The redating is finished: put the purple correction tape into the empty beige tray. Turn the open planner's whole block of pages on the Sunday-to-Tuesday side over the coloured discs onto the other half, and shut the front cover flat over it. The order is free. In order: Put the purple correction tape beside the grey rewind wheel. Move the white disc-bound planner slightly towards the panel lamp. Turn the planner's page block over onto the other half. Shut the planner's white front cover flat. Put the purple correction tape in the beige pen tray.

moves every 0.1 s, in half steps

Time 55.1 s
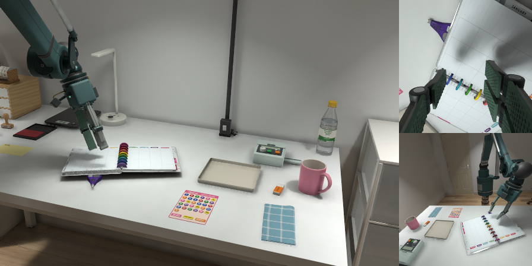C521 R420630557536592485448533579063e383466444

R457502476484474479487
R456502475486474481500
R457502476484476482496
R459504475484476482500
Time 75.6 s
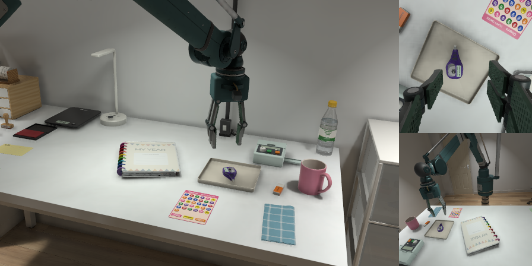C521 R526615544500600500401500483075e441474429

R463444450
R478470469
hold
R501502501
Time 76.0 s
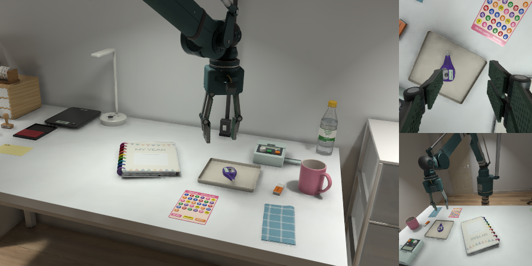C521 R522609538500600500401500483075e437465422

hold
hold
hold
hold
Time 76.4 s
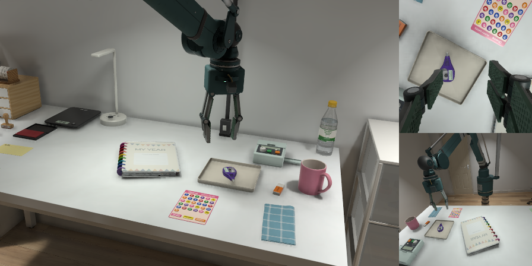C521 R522609538500600500401500483075e437465423

hold
hold
hold
hold
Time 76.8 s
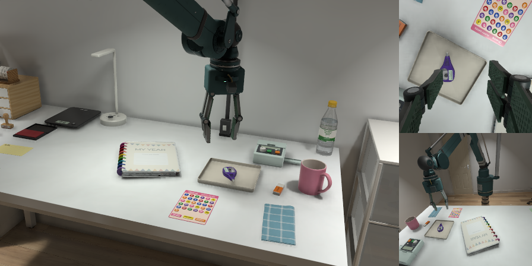C521 R522609538500600500401500483075e437466423

hold
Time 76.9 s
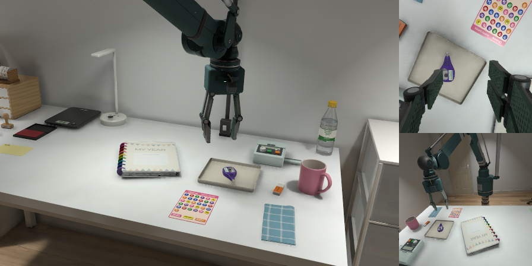C521 R522609538500600500401500483075e437466423

hold
hold
hold
hold
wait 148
done
